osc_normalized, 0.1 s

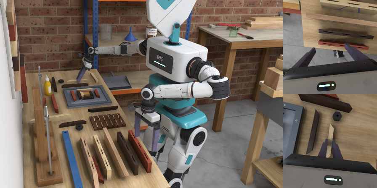R 247 -845 25, 40 -19 -90, -25 -96 9, 19. L 400 250 138, 0 0 -100, 0 -100 0, 128. Base. Camera 1167 1235 957, -54 -73 -42, -82 57 6

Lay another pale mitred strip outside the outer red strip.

[0.000, 0.000, 0.021, 0.000, 0.000, 0.000, 0.99, 0.000, 0.000, 0.000, 0.000, 0.000, 0.000, -1.00, 0.000, 0.000, 0.000]
